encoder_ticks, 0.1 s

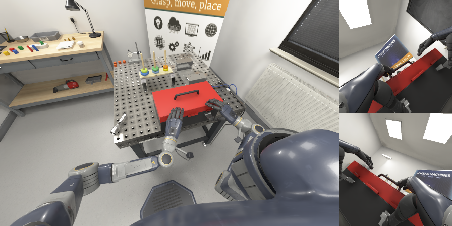R joints 88 13 -31 78 101 -89 -90, 429 -378 149, 71 44 -54, 46 28 84, 96, tips 15 -14 123, 21 106 124, 4 106 125, -13 107 122, -28 104 102. L joints 8 36 -103 87 -65 -60 104, 429 -184 149, 71 -45 -55, -46 29 -84, 96, tips 15 14 123, 21 -106 124, 4 -106 125, -13 -107 122, -28 -104 102. Torso joints 674. Camera 103 -24 678, 58 -18 -79, -30 -96 0
3046,2199,1694,2938,3198,1033,1019,96,15,-14,123,21,106,124,4,106,125,-13,107,122,-28,104,102,2139,2453,876,3038,1305,1366,3231,96,15,14,123,21,-106,124,4,-106,125,-13,-107,122,-28,-104,102,674

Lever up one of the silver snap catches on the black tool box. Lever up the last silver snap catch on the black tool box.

3050,2194,1696,2944,3197,1028,1019,96,14,-12,123,21,106,124,4,106,125,-13,107,122,-28,104,102,2176,2439,841,3076,1295,1348,3214,96,14,12,124,21,-106,124,4,-106,125,-13,-107,122,-28,-104,102,674
